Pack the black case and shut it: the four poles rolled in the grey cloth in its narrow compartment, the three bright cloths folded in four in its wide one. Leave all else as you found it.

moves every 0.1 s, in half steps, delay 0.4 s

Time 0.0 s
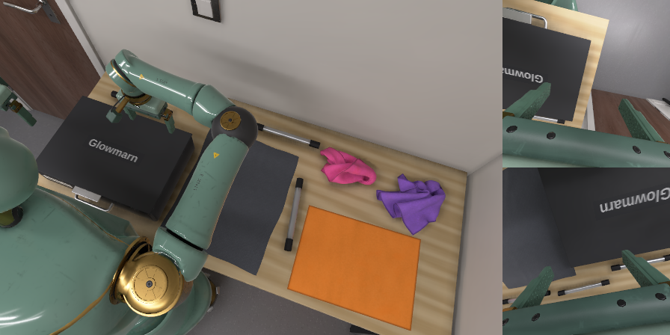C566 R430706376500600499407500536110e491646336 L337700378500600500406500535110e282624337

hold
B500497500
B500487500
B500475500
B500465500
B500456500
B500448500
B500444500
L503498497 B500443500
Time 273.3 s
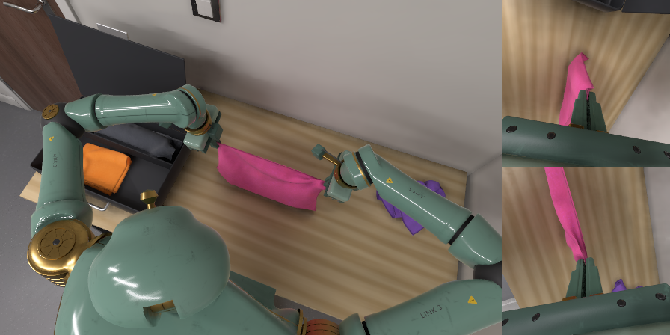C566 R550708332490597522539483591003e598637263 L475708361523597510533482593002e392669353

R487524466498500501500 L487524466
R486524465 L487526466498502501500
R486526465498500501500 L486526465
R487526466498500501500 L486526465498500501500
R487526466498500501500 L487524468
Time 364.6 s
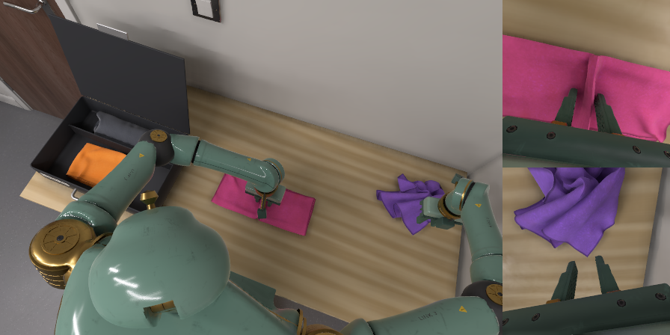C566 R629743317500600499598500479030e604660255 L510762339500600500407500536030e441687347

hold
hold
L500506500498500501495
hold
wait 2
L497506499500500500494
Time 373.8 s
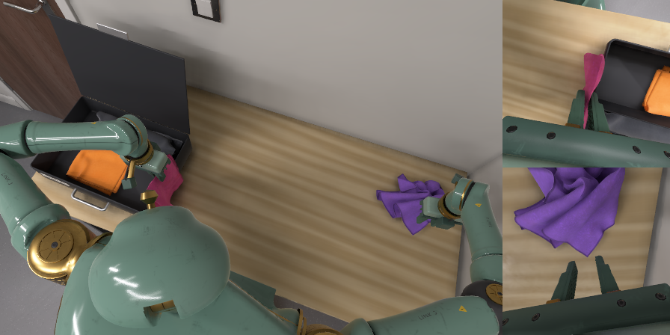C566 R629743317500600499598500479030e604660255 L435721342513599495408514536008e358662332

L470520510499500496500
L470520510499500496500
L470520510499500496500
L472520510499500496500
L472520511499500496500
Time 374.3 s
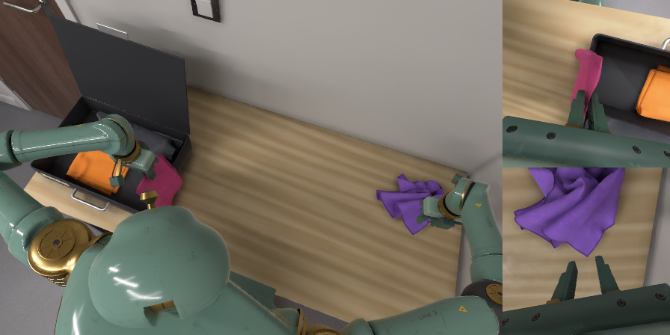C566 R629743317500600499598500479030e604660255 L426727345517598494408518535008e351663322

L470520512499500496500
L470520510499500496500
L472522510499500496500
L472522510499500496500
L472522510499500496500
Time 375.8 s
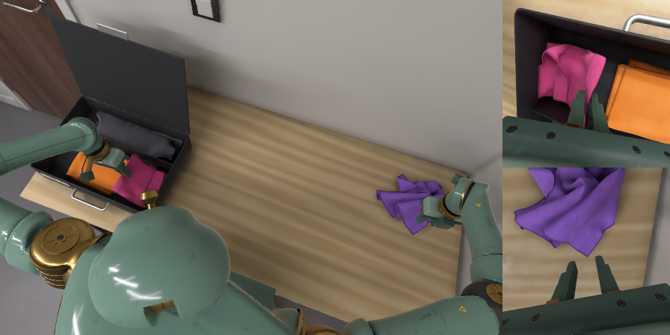C566 R629743317500600499598500479030e604660255 L403745354527596489411529534008e344663311

L475524508
L477524508499500496500
L484516508
L489510504499500498500
hold
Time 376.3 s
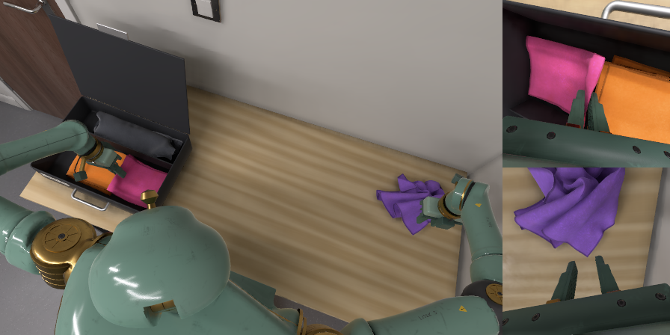C566 R629743317500600499598500479030e604660255 L395753357532594488412534533008e345664312

hold
hold
hold
L498498501500500500507
R499500498 L498498501500500500516
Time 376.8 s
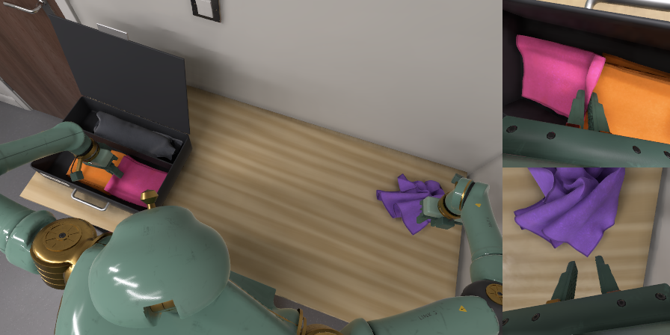C566 R629743317500600499598500479030e604660255 L393756358533593487413536533008e345664313

R499504498 L496498501
R500508500 L494496502
R498508501500502500500 L492494503
R499510498 L491494503500500500504
R499514498500502500500 L489490504
R500516500 L485480505500500500503
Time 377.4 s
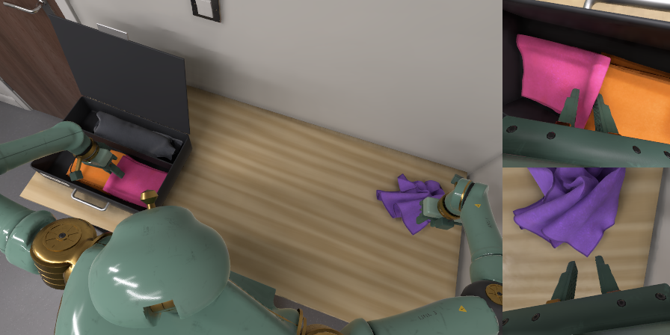C566 R629744317500600499598500479030e604660255 L392755358533593487413536533024e345664313

R500516500502502499500 L479464511
R499516498 L475450515499500496504
R499516498500502500500 L489438516497500491500
R500514500 L506430517496500487503
R498516501500502500500 L516426516492502484500
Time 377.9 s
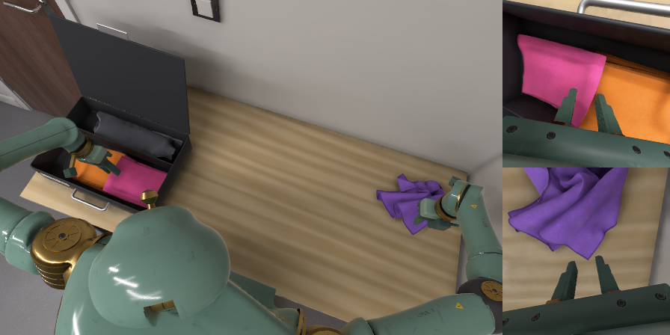C566 R628748318500600500597500477030e604663256 L388750360533593487413536533031e344663310

R498516501 L522426514492502484503
R500514500502502499500 L532432515492500482500
R501514497 L542442513492500482500
R501516497500502500500 L557452513491500480500
R500516500500502500500 L571462510490502478505
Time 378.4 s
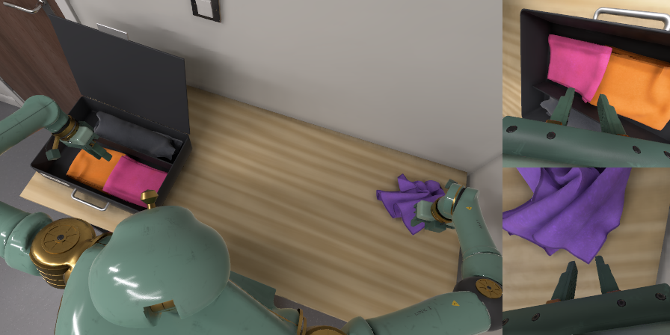C566 R628752317500600499597500476030e603664257 L389733364543589483417546532041e343661309

R498516501500502500500 L575468511493500479500
R500516500 L575470511493500479500
R500514500500502500500 L575468511490500478500
R499512498 L573470509490500478504
R500508500 L564474508494500481500e520520527
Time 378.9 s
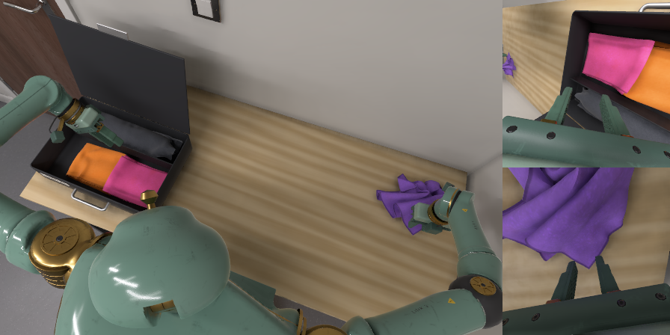C566 R628757317500600500597500474030e603667258 L404720368559577477428563528046e346662314

R500504500 L551478506495500485500e514530516
R499504498502502499500 L542482505496498487500e513534513
L535484505496498489500e512530511
R500502500 L527488504497500492500e512524511
L513492502499500496500
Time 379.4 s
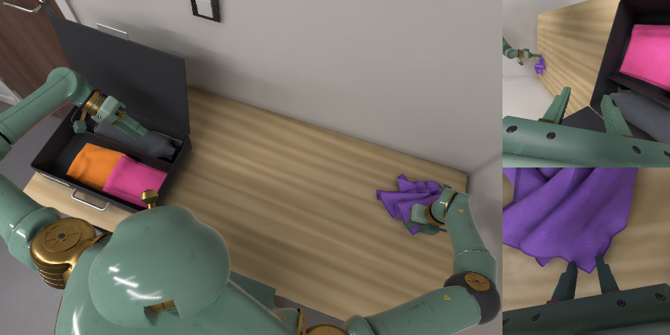C566 R628760318500600500596500473030e602669260 L423712371572564472441577523050e351665322

L504498501499500498500
R499498498
hold
hold
R500502500
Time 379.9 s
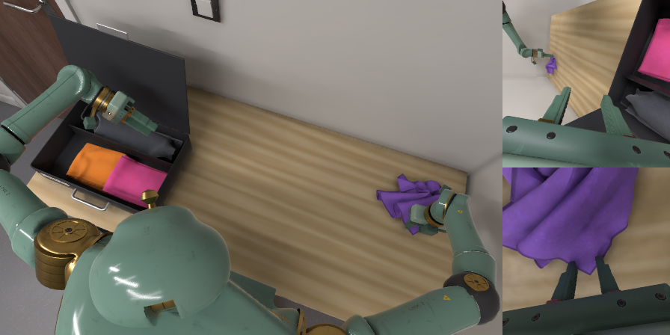C566 R628761318500600500596500472030e602670260 L430709372576558470446582521050e354672325

hold
R500504500
R499504498 L499498498
R499506498
R500506500500500500494
L500500500
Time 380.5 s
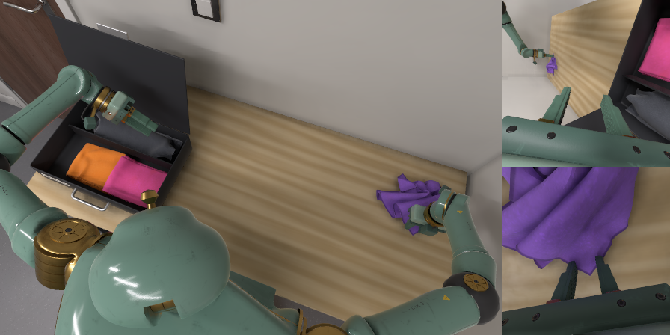C566 R628762318500600500596500472030e602670260 L430709372576557470447582521050e354673325

R499506498498500501494
hold
hold
R499504498
R500504500500500500495
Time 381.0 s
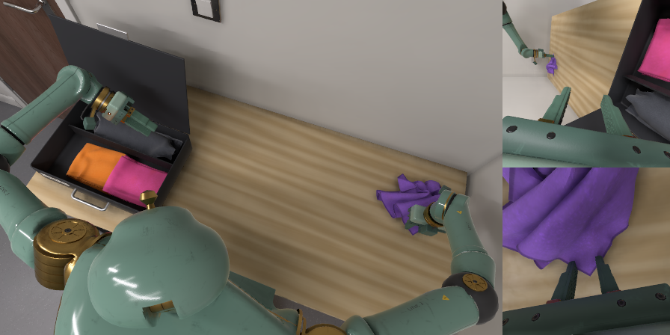C566 R628762318500600501596500472030e602670260 L430709372576557470447582521050e354672325

hold
R499506498
hold
R499506498500500500494
hold
R499504498500500500496
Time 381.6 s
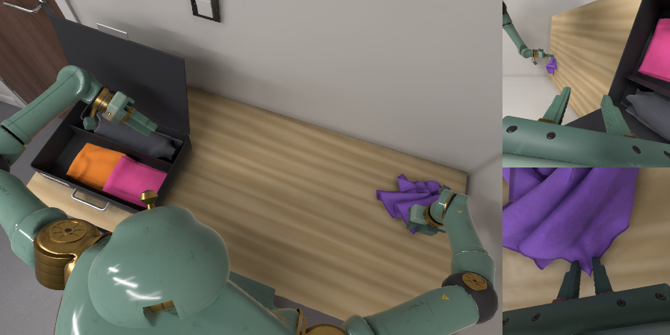C566 R628762318500600500596500472020e602670260 L430709372576557470447582521050e354672325

hold
R501506497498500501497
hold
R499506498499500498495
hold
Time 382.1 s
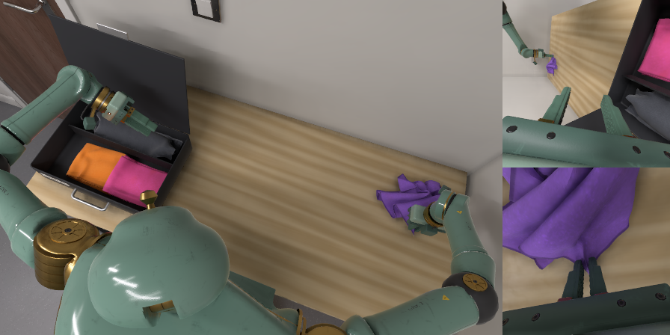C566 R628762318500600501596500472010e602670260 L430709372576557470447582521050e354672325

hold
hold
R499504498
hold
R499506498
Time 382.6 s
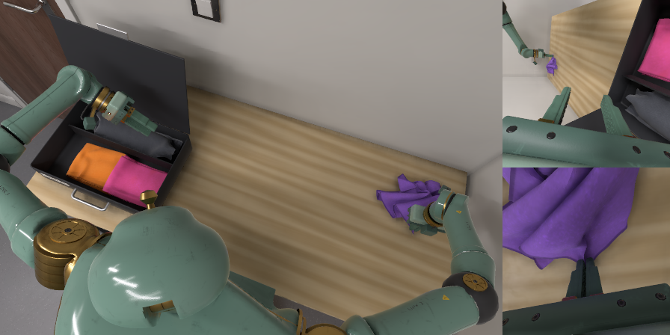C566 R628762318501600500596499472003e602670260 L430709372576557470447582521050e354672325

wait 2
R500492500500498500500
R498482501498496501500
R498462501499496503500
R494444502501494502500
R493434504500492500500
R493432504498492501500
R491432505498492501500
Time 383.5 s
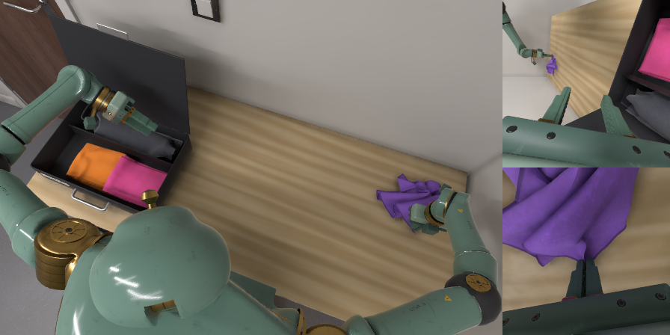C566 R628759318500600500596500474003e602669260 L430709372576557470447582521050e354672325

R487434504501492502500
R482434504503488501500
R479434507504482501500
R477434508507478502500
R473436507507478502500
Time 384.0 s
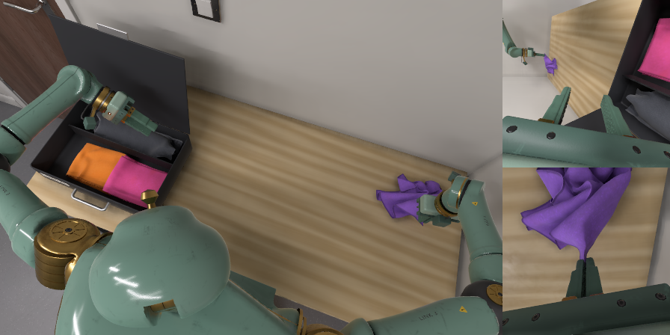C566 R626741319500600500598500481003e604660255 L430709372576557470447582521050e354672325

R471438508507480502500
R469436508507480502500
R471436508507478502500
R471438508507478502500
R470438506509480501500e497476486
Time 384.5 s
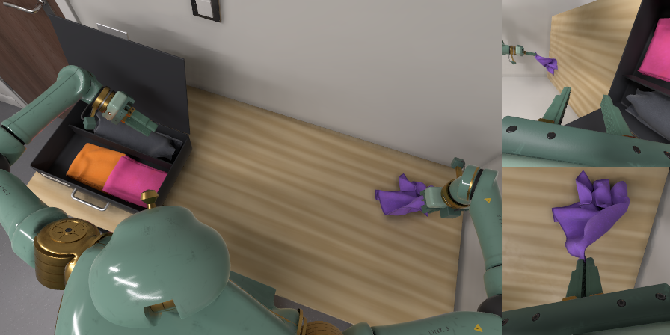C566 R619721321499600507600501500003e605652248 L430709372576557470447582521050e354672325

R470436506508480499500
R471436508506480500500
R469436508507478502500
R469436508507478502500
R468436506507480502500
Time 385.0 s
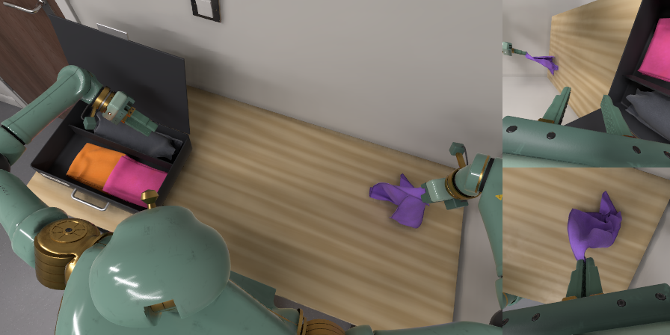C566 R612705323496599513598501518003e605647244 L430709372576557470447582521050e354672325

R466440507507480502500
R463444508508480499500
R459448510508478499500
R454450509508478497500
R448456509509478497500
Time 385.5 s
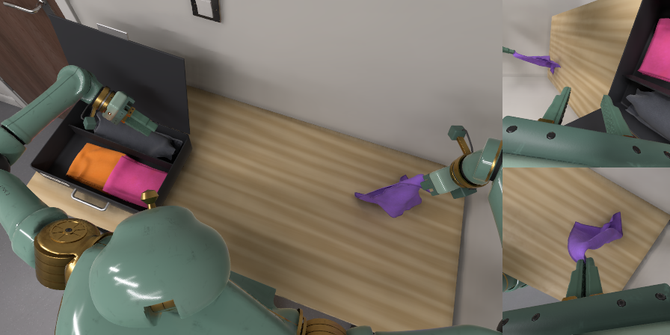C566 R603687325492598519593500537003e604642242 L430709372576557470447582521050e354672325

R444462510509478497500
R442464511509478495500
R439466512509478495500e492480509
R437468513511476494500e491476509
R438468510511476494500e491480511
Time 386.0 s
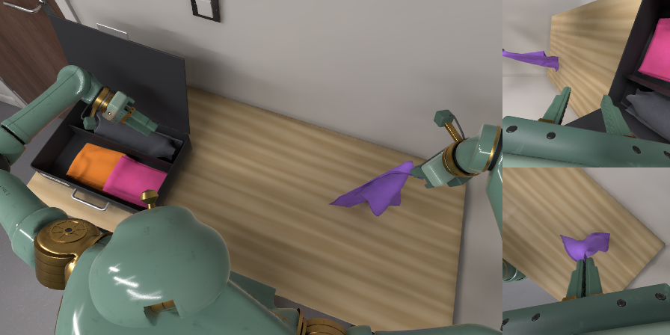C566 R590674328490596525583494555003e603637243 L430709372576557470447582521050e354672325

R438468510509478495500
R438470510509478495500
R438468510509478495500
R436466511509476497500
R436468511511476496500
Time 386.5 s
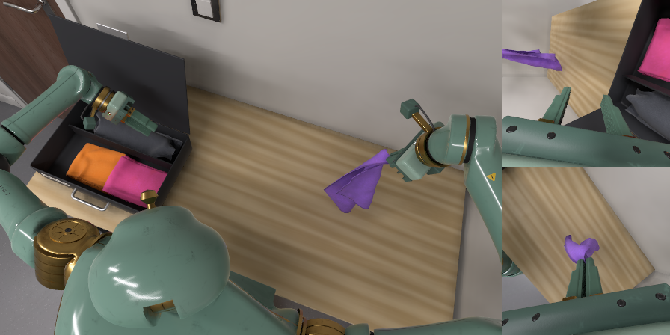C566 R572664331489594531567483572003e600631247 L430709372576557470447582521050e354672325

R438468510511478494500
R438468510509478495500
R437468513509478495500
R437470513511478494500
R436470511511476494500
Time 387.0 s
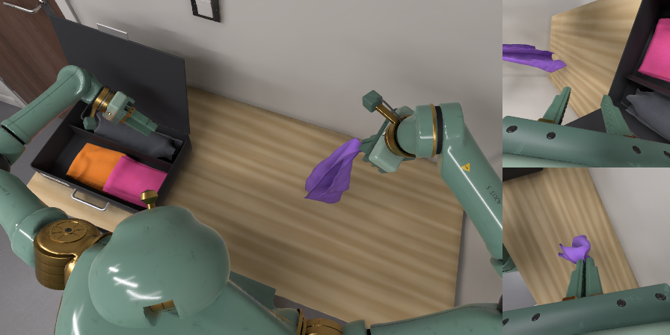C566 R556657334487592537551474582003e597627251 L430709372576557470447582521050e354672325

R436474511509476495500e476476523
R434478511509478495500
R434484511510480492500
R435488513510482492500
R433492514510482492500
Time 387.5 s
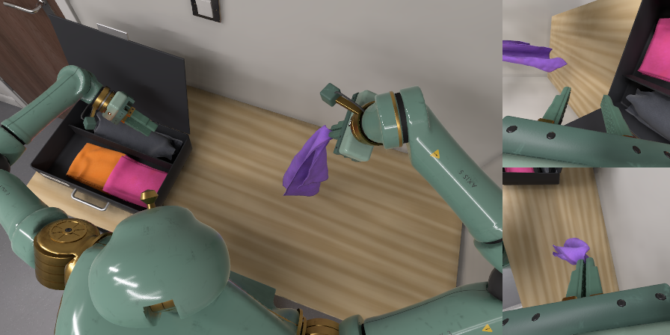C566 R538649337484589541531465588003e592621259 L430709372576557470447582521050e354672325

R433494514510480492500
R431494515509480491500
R431496515508482491500
R431496515510482492500
R431496515510480492500
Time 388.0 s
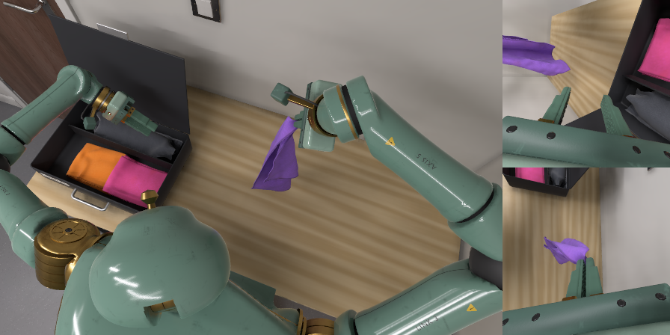C566 R520645341482587546512455589003e583615267 L430709372576557470447582521050e354672325

R433496514509480491500
R433496514509482491500
R433494514508482493500
R439494512508484493500
R454498509507488496500
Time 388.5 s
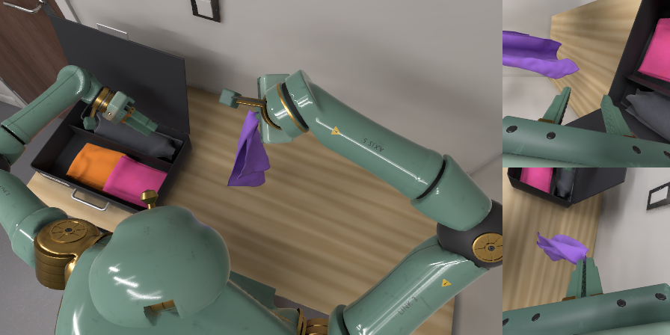C566 R501645345481585549491448585003e572610277 L430709372576557470447582521050e354672325

R472498505505492496500
R488498502
R497498499
hold
hold
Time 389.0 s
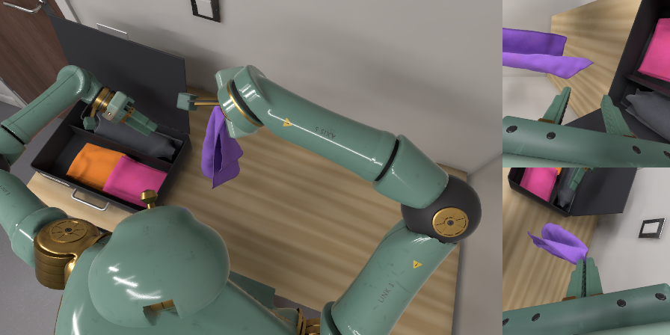C566 R485644349479583552476444579003e560608284 L430709372576557470447582521050e354672325

hold
hold
hold
R502500499
hold
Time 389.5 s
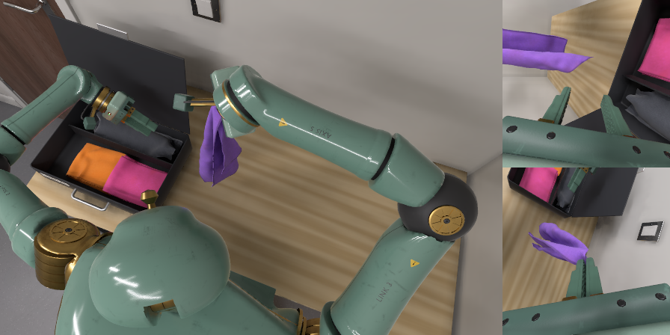C566 R484644349479582553475444579003e559608284 L430709372576557470447582521050e354672325

R502498499500498500500
hold
hold
R499500498
hold
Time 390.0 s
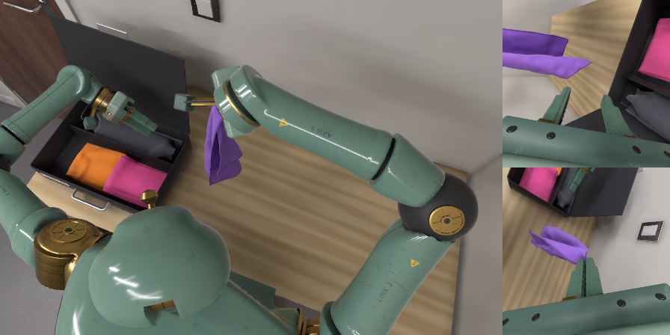C566 R485644349479582553475444579003e559608284 L430709372576557470447582521050e354672325

hold
hold
hold
hold
hold
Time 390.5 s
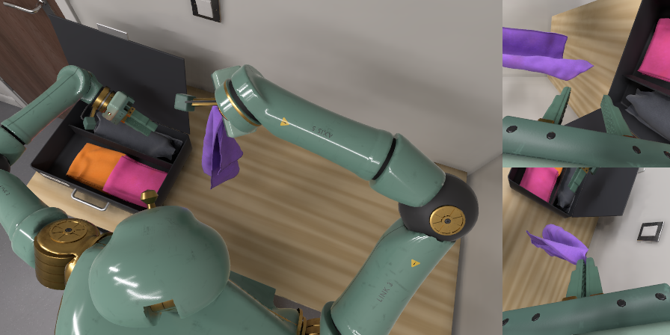C566 R485644349479583552475444579003e559608284 L430709372576557470447582521050e354672325

hold
hold
hold
hold
hold
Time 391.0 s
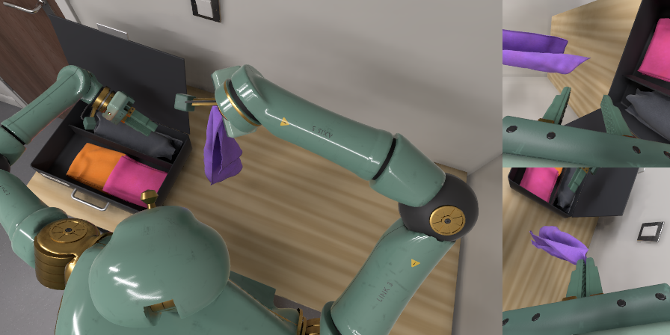C566 R485644349479583552475444579003e559608284 L430709372576557470447582521050e354672325

hold
hold
hold
hold
hold
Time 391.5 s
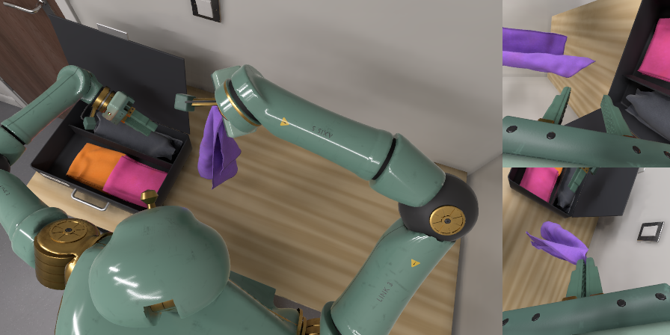C566 R485644349479583552475444579003e559608284 L430709372576557470447582521050e354672325

hold
hold
hold
hold
hold
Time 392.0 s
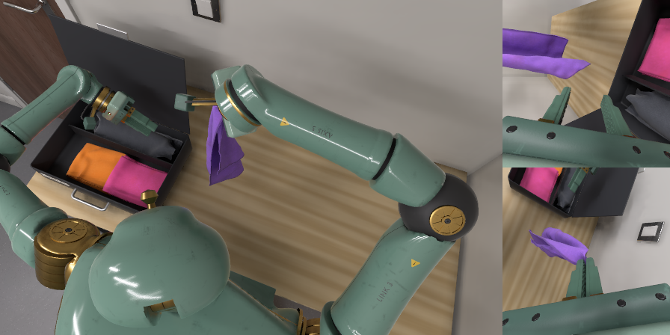C566 R485644349479583552475444579003e559608284 L430709372576557470447582521050e354672325

hold
hold
hold
hold
hold
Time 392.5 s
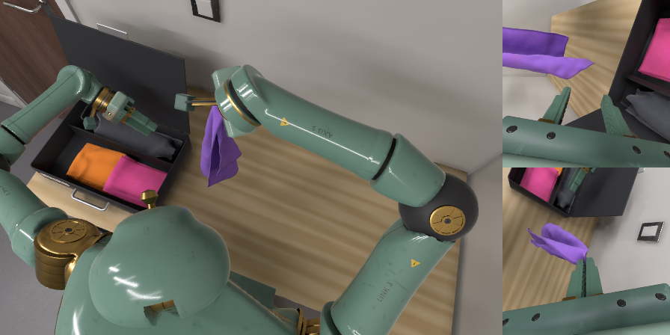C566 R485644349479583552475444579003e559608284 L430709372576557470447582521050e354672325

hold
hold
hold
hold
hold
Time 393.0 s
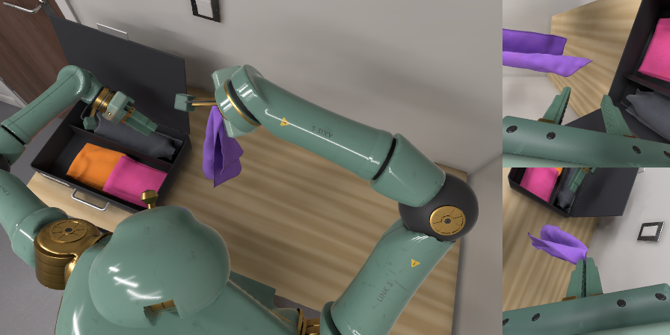C566 R485644349479583552475444579003e559608284 L430709372576557470447582521050e354672325

hold
hold
hold
hold
hold
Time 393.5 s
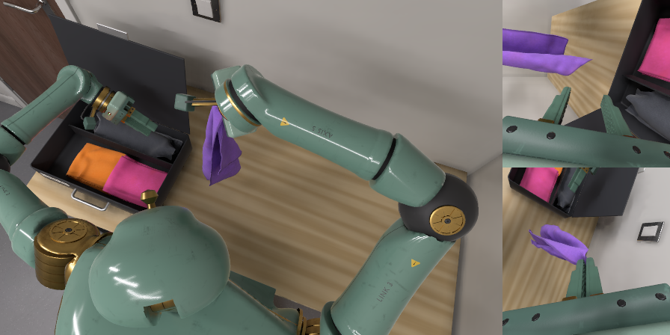C566 R485644349479583552475444579003e559608284 L430709372576557470447582521050e354672325

hold
hold
hold
hold
hold
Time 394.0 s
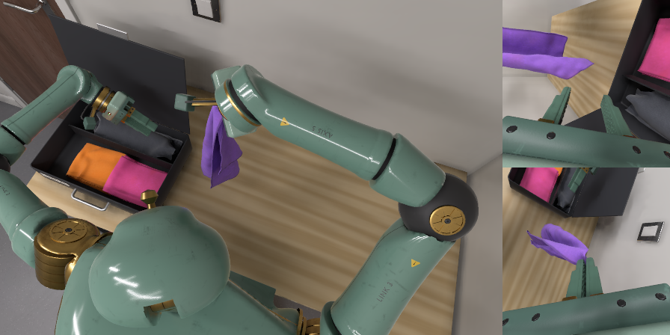C566 R485644349479583552475444579003e559608284 L430709372576557470447582521050e354672325

hold
hold
hold
hold
hold
